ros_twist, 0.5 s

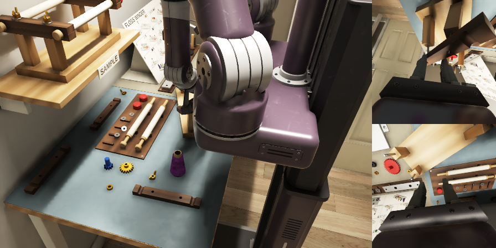R 311 -318 200, -1 0 -100, 0 100 0, 43. L 180 -189 161, -19 -69 -70, 98 -21 -5, 35. Base. Camera 24 639 700, 19 -76 -63, -97 -26 1

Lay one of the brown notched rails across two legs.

right_twist: {linear: {x: 0.001, y: 0.000, z: -0.001}, angular: {x: 0.00, y: 0.00, z: 0.00}}
right_gripper: {position: 0.043}
left_twist: {linear: {x: 0.002, y: 0.000, z: 0.014}, angular: {x: -0.03, y: 0.01, z: 0.03}}
left_gripper: {position: 0.000}
cmd_vel: {linear: {x: 0.000, y: 0.000}, angular: {z: 0.000}}
